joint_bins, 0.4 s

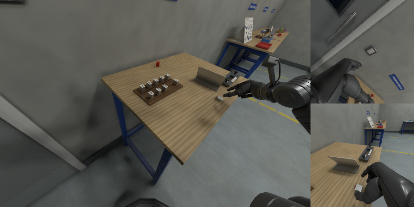R joints 135 114 -97 124 62 -72 89, 425 -536 64, 57 25 -78, 42 -91 1, 29, tips 15 17 124, 15 77 126, 7 44 74, -10 40 66, -21 39 60. L joints 125 57 -44 138 -109 93 -16, 415 147 349, 64 -76 -5, -73 -63 25, 96, tips 15 12 123, 21 -106 124, 4 -106 125, -13 -107 122, -28 -104 102. Torso joints 129. Base. Camera 201 -36 351, 63 -33 -70, -38 -92 10

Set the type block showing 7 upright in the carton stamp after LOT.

123 132 121 132 118 135 138 75 128 128 128 128 128 128 128 128 128 128 128 128 128 128 128 128 128 128 128 128 128 128 255 128 128 128 128 128 128 128 128 128 128 128 128 128 128 128 128 128 128 128
